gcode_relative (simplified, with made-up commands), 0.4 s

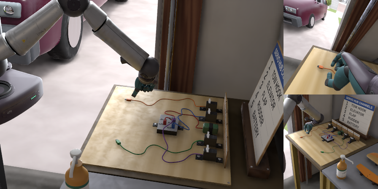R 402 427 56, -35 -1 -94, -12 99 3, 11, tips 18 29 107, 17 66 108, 6 44 74, -10 40 66, -21 39 60. Camera 1027 -842 833, -37 79 -48, 89 45 4

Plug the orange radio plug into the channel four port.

G91 G1 X-21.3 Y4.9 Z-25.2 A-2.1 B5.2 C4.6 S11.5
